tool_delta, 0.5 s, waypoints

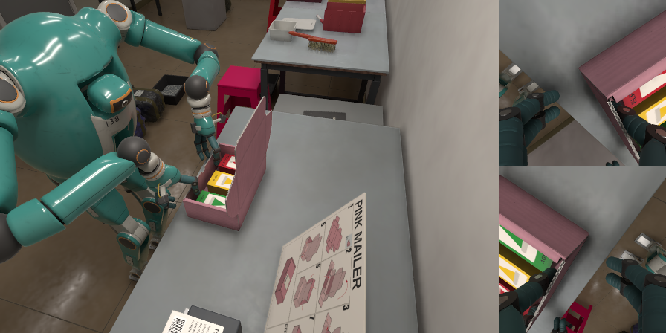R -216 681 569, 28 94 20, -93 32 -21, 62, tips 0 -41 145, 12 38 146, -12 38 147. L -156 693 743, 8 95 -31, 59 -30 -75, 62, tips 0 41 145, 12 -38 147, -12 -38 147. Base. Camera 726, -2 70 71, 100 3 0

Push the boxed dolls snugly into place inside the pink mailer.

R503489515496500501498t500503501i500501500m500500500 L501514505500500500498t500497500i500500500m500499500 B500500500
